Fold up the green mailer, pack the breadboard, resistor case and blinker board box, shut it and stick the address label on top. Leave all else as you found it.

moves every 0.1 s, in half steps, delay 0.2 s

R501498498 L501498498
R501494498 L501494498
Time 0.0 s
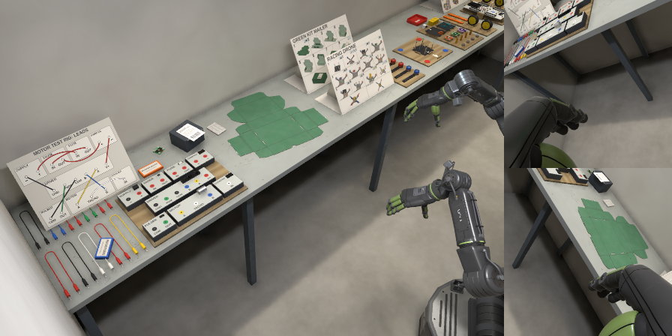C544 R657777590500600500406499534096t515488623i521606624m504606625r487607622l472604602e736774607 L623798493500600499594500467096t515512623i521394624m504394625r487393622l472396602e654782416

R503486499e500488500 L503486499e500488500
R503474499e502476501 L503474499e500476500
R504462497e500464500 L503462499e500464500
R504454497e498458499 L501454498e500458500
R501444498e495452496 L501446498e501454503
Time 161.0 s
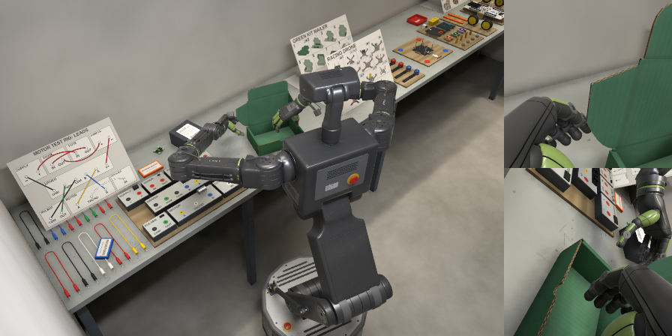C544 R528821642491597521406499467070t515504625i521590625m504589625r487590621l472591609e629772632 L475819643563570533533513407069t515495624i521411625m504411625r488410622l474412609e429775533

R498568504
R499552502
R502538501 L503498499500498500500
R503526499
R503524499
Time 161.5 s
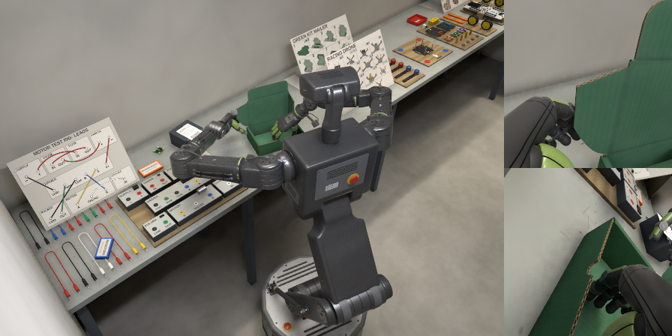C544 R527839644491597522407500464070t515504625i521590625m504589625r487590621l472591609e626780632 L477819644563570533534514407069t515495624i521411625m504411625r488410622l474412609e430775535

R504526500
Rt501501500
Rt502501500i501502501
hold
hold
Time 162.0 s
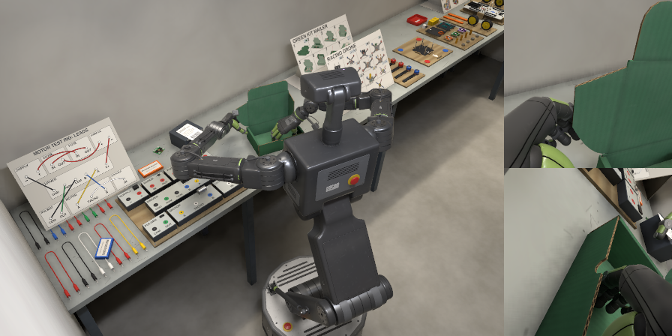C544 R527841643489597523407498464070t514503624i520588625m504589625r487590621l472591609e626782632 L477819644563570534535514407069t515495624i521411625m504411625r488410622l474412609e430776535

Rt502502501i501503501
Rt503502501
L498498499
Rt503502500i502504500
Rt502503500i501502500m500499500
Rt501508500i500499500m500498500
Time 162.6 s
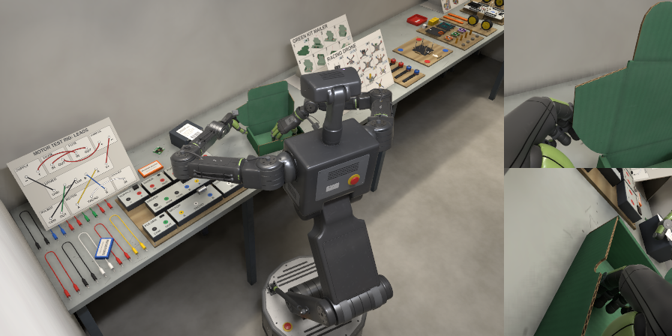C544 R527840643489597522407497464070t514504625i521588626m504589625r487590621l472591609e626782632 L477819644563570534535514407069t515495624i521411625m504411625r488410622l474412609e430776535

Rt501513500i500495500m500496500
Rt501509500i500497500m500498500 L498500499
Rt501507500i500498500 L496498498
Rt502504500m500502500 L498498495500498500500
Rt502502501i501499501 L505498485
Rt502500501 L511500476
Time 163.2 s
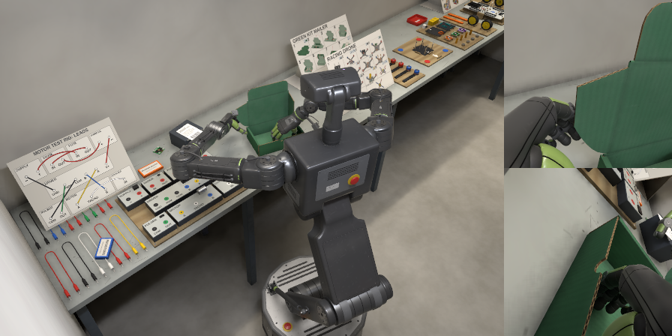C544 R527840643489597522407498464065t513507624i520588625m504587625r487590621l472591609e626782632 L477819643563570534535514407069t515495624i521411625m504411625r488410622l474412609e430776535

Ri501501500 L515498474
Rt502499500 L521498474
Rm500501500 L526498477
L533496482i500504501
L539496488i501506501
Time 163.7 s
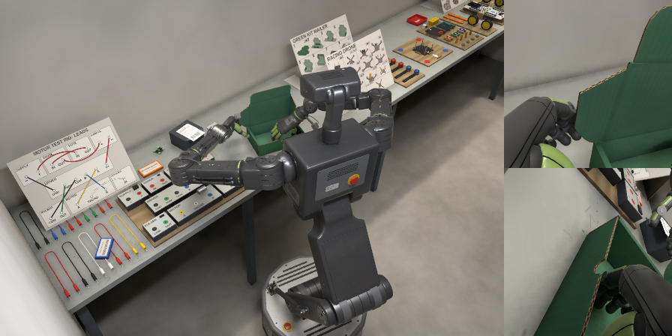C544 R526840643489597522407498464066t513507624i521587625m504588625r487590621l472591609e626782632 L480819637562570535536514408072t515495624i521407625m504411625r488410622l474412609e429778530

Rt501499500 L545498495i501507501
L549500503500496500500i502508501
L553500510500490500500i502507501e514532527
L556500518500482500500i503507501
L552500527500474500500
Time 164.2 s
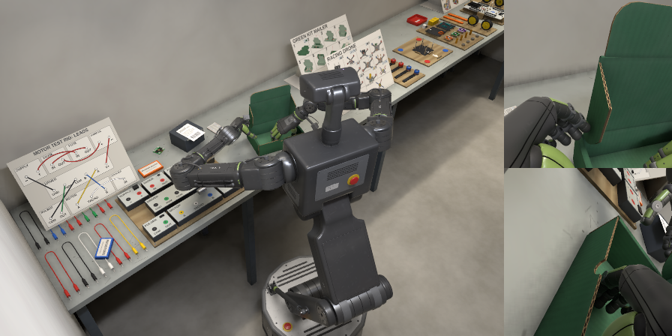C544 R526841643489597522407498464067t513506624i521586625m504589625r487590621l472591609e626782632 L488819635560570538540514410071t515495624i519409625m504411625r488410622l474412609e430784530

L542500533500470500500
L533500538500472500500i501499500
L525500541501474498500i501498500
L515500538500478500500i501496499
L506502529500486500500i500495499e520504534
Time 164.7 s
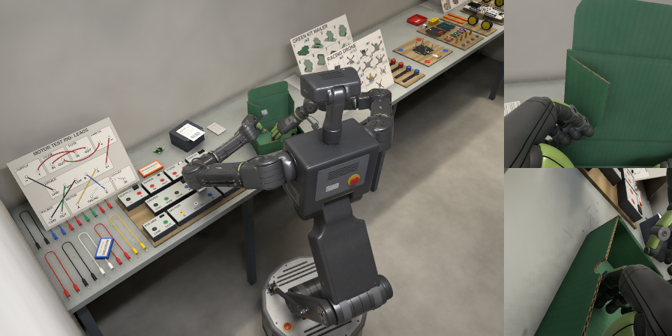C544 R526841643489597523407498464066t513507624i521587625m504589625r487590621l472591609e626782632 L498819643549570551561514422067t515495624i522417626m504411625r488410622l474412609e437795542

L500502522i500495499e508496519
Li499496500e505498509
L502500492498506499500
L508496451500520500500m501498501
L511490421499530502500
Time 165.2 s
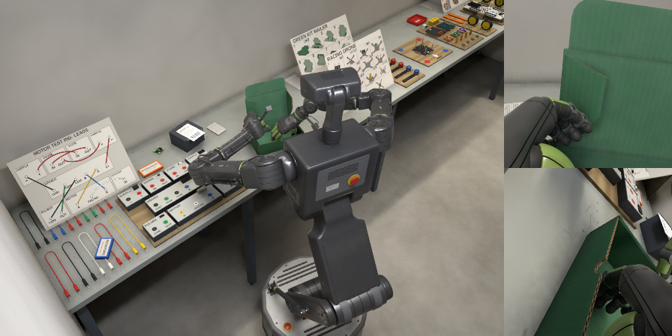C544 R526841643489597523407498464066t513507624i520587625m504589625r487590621l472591609e626782632 L499819648545570556568514428069t515495624i522411625m503412625r488410622l474412609e442798549

L510478418500532500500
L507472439500528500500m500501500
L503482470498516499500
L502496492498506499500i500501500
hold
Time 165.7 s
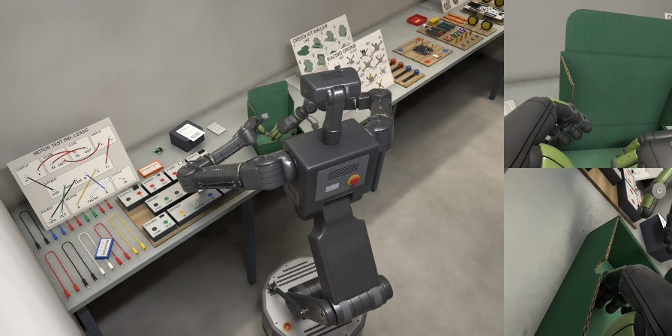C544 R526841643489597523407498464066t513507624i520587625m504589625r487590621l472591609e626782632 L502814631556570544549514414070t515495624i521410625m504410626r488410622l474412609e434792535

hold
hold
hold
L500500504
hold
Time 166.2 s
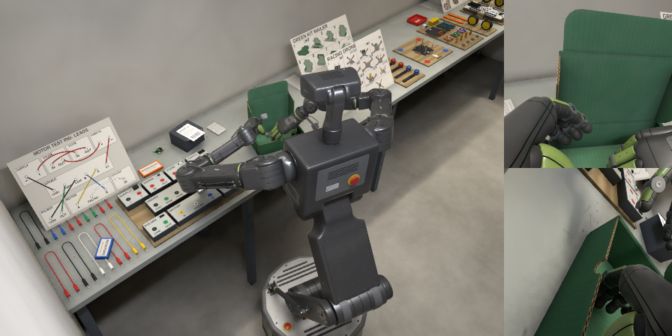C544 R526841643489597523407498464066t513507624i520587625m504589625r487590621l472591609e626782632 L502814630557570543548514414070t515495624i521411625m504411626r488410622l474412609e433791534

hold
hold
R506500501i501502501 L469484492499512511500t500501500i500499500m500499500r500499500l499496499e480456477
R506474501t502497501i501503501m500501500r500501500l500502499 L435472483497524521500t500502500i500498500
R502440501t501496500i501502500m500503500r500502500l500503499 L420470482495526524500l499496499
R501414498t501496500i500502500r500503500 L419476484497526525500m500498500r500498500
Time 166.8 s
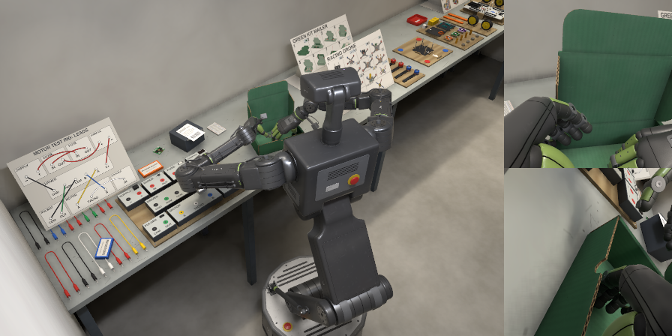C544 R527840644490597522407499464068t514506624i520589625m504589625r487590621l472591609e626781632 L500813630556572541545515412070t515495624i521411625m504411626r488410622l473411609e432788532

R507414494500506500500e507456503 L417486494497528525500
R512428493496512498500 L414496504497528525500t500501500i500499500l500498499
R519452492494520499500 L414500508498526523500
R527472490491528500500 L414504508497526525500t500502500i500499500m500499500r500499500
R531482490491532500500 L417504507497528525500i500499500
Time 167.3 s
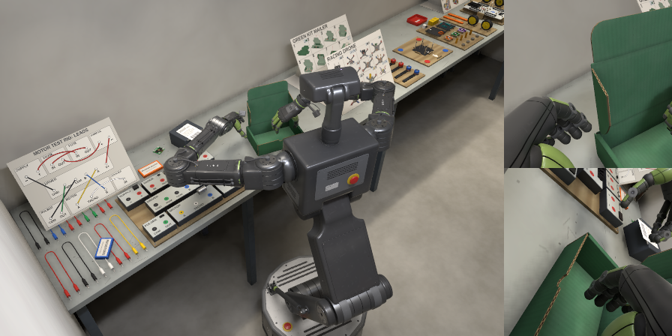C544 R528822643492597522405499469075t515502624i521592625m504592625r487593621l472593608e628772633 L476809627547585524517518403073t515497624i521409625m504409626r488408622l473408608e427771522

R532486489491534500500 L420502506497528525500i500499500m500498500r500499500l499497499
R533488487488534501500 L418502505497528525500i500499500
R533488487488534501500 L418502505497528525500t500501500i500498500r500499500l499496499
R534488489489534499500 L418504505496528527500i500499500
R534488489489534499500 L417504507496528527500t500502500i500499500m500499500r500498500
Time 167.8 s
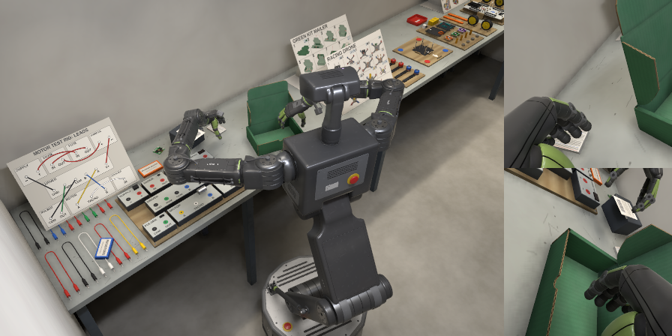C544 R536817640497599514400497498075t515502624i521592626m504592625r487593621l472593608e637769630 L452811629532594511488516402077t515499624i521408625m504407626r488407622l473407608e427771525

R532488489491534500500 L417502507497528525500t500501500
R532488489491534500500 L416502504497528525500t500501500i500499500m500498500l500498499
R534488489489534499500e526486488 L416504504496526527500
R532488489489532499500 L422502505495524524500
R519492492494520499500 L453500502498516514500
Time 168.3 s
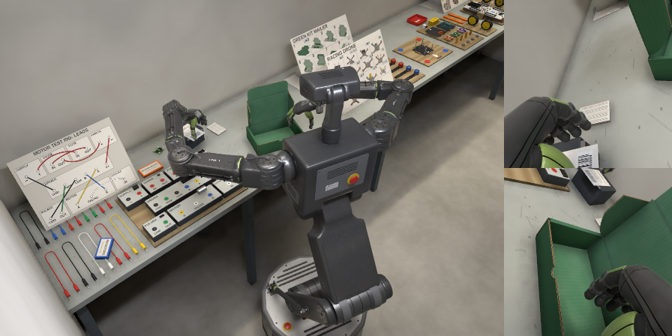C544 R545814637500600505405498530075t515502624i521592626m504592625r487593621l472593608e644768626 L428812630511599502460507409080t515501624i521406625m504406626r488405622l473406607e430771536

L485498499499506506500l499497499
hold
hold
hold
L501498498
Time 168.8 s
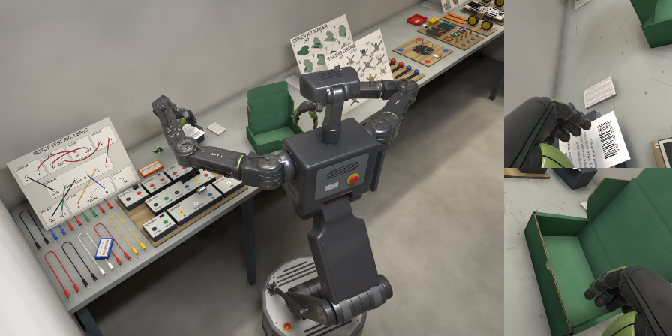C544 R549813636500600500410500544075t515502624i521592626m504592625r487593621l472593608e647766624 L417813631500600499449500414081t515501624i521406625m504405626r488405622l473405607e433770544

R504498497
R505498498
hold
hold
hold
B501500495
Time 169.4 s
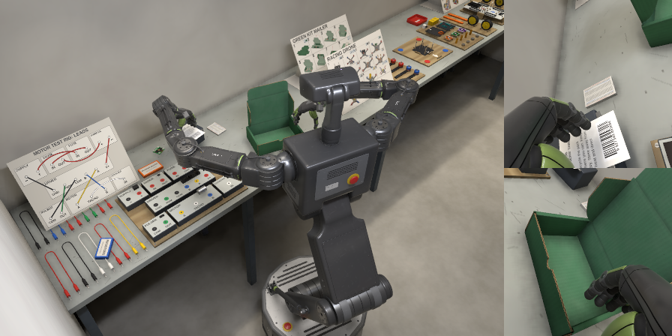C544 R549813636501600500410500544075t515502624i521592626m504592625r487593621l472593608e648766624 L417813631500600500449500414081t515501624i521406625m504405626r488405622l472404606e433770544

B504500482
B508500464
B511499449
B512499442
B512499443
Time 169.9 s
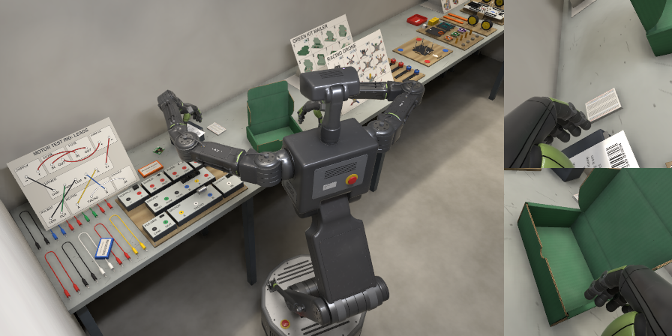C544 R557813638501600500414500551075t515502624i521592626m504592625r487593621l472593608e652766621 L424813643500600500443500418081t515501624i521406625m504405626r488405622l472404607e433770553

B510499452
B507499468
B503500486
hold
hold
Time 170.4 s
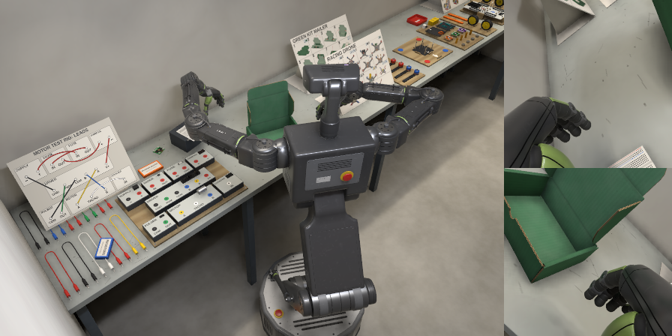C544 R575813642500600500424500565075t515502624i521592626m504592625r487593621l472593608e667766607 L445813670500600499430499429081t515501624i521406625m504405626r488405622l472404606e439770581

R499498497
hold
hold
hold
hold
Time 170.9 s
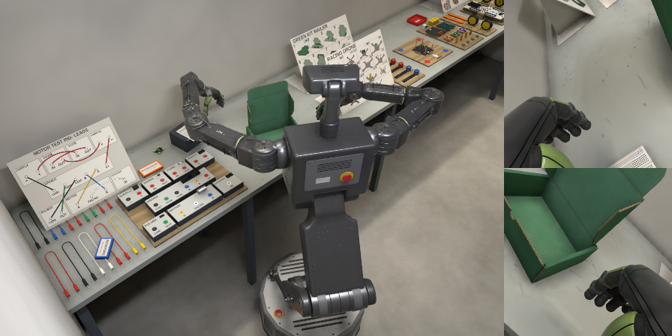C544 R574813642501600500424500565075t515502624i521592626m504592625r487593621l472593608e667766607 L445813669500600500430500429081t515501624i521406625m504405626r488405622l472404606e439770582

hold
hold
L502522496
L504546495
L504556495
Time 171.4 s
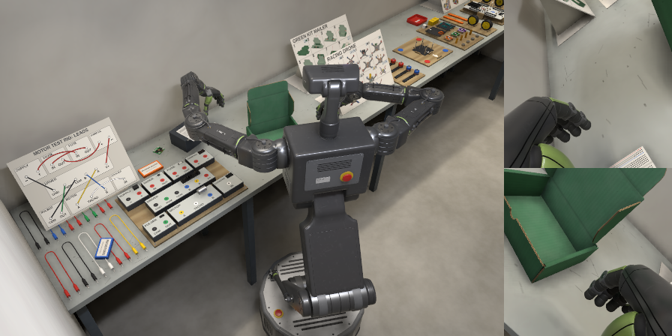C544 R574813642501600500424500565075t515502624i521592626m504592625r487593621l472593608e667766607 L445813669500600500430500429081t515501624i521406625m504405626r488405622l472404606e439770582

L504550497
L502530496
L502508496
hold
hold
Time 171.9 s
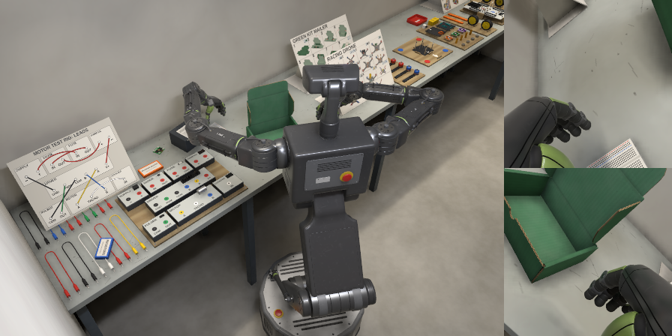C544 R574813642501600500424500565075t515502624i521592626m504592625r487593621l472593608e667766607 L445825669500600499430500429081t515501624i521406625m504405626r488405622l472404606e439776581

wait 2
L502496496
L503496495
hold
L502496496
hold
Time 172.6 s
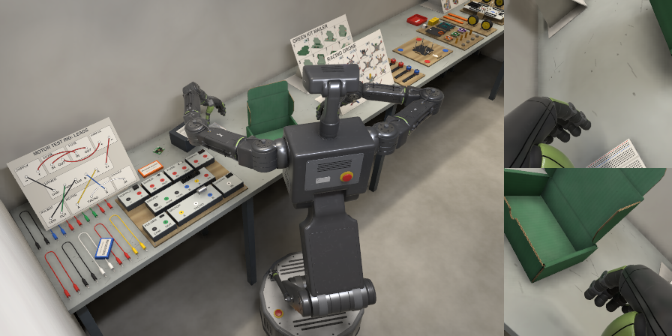C544 R574813642501600500424500565075t515502624i521592626m504592625r487593621l472593608e667766607 L445825669500600500430500429081t515501624i521406625m504405626r488405622l472404606e439776580

hold
L506528496t500498500r500502500l500502501
L510558494t501494501i500503501m500501500r500504500l500504502
L509562495t500496500i500504500m500504500
L504548497t500496500r500504500l500504502
L502540496t500497499m500504499r500503500e507514503
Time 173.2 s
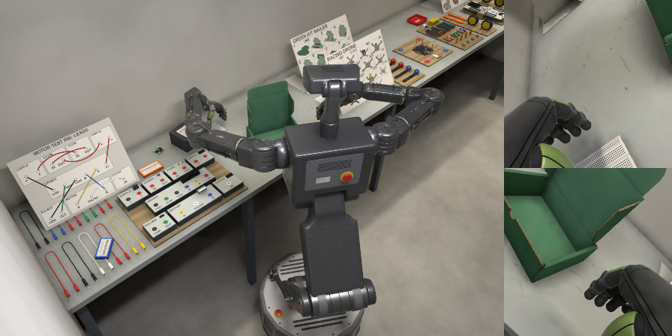C544 R574813642501600500424500565075t515502624i521592626m504592625r487593621l472593608e667766607 L446833668500600499430499429077t515498625i521407626m504405626r488408622l472406608e439779580

L502534496t500501500i500499500m500500499e507510503
L501518498t500495500i500502500m500502500
L501506498t500499500m500502501
Lt500494500
Lt500489500i499505500m500503500r500503500l500502500
